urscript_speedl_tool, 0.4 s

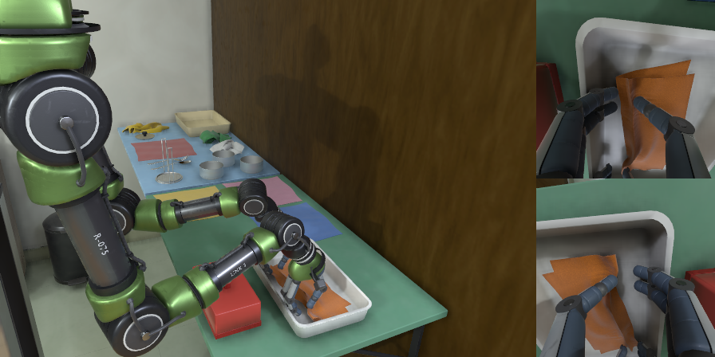R 105 683 797, -1 100 -1, -92 -2 -40, 22, tips 0 -20 146, 12 19 147, -12 19 147. L 37 684 958, -1 100 0, 92 1 40, 21, tips 0 20 146, 12 -18 146, -12 -18 147. Base. Camera 1523, 1 40 92, 100 -3 0

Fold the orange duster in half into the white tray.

speedl(in_tool([0.001, -0.042, -0.117, 0.00, 0.00, 0.00]), a=5) # right
rq_move(211) # right
set_thumb([0.000, 0.000, 0.000]) # right
set_index([0.000, 0.000, 0.000]) # right
set_middle([0.000, 0.000, 0.000]) # right
speedl(in_tool([0.001, 0.038, -0.123, 0.00, 0.00, 0.00]), a=5) # left
rq_move(213) # left
set_thumb([0.000, 0.000, 0.000]) # left
set_index([0.000, 0.000, 0.000]) # left
set_middle([0.000, 0.000, 0.000]) # left
set_base([0.000, 0.000, 0.000])
